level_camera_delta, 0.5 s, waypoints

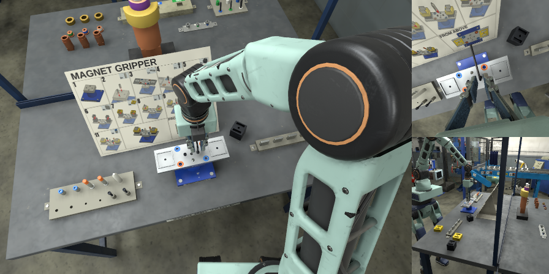R -27 692 327, 0 100 0, 98 0 18, 18. Base. Camera 824, 0 89 46, 100 0 0

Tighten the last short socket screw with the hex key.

R500500500501498500483 B500500500
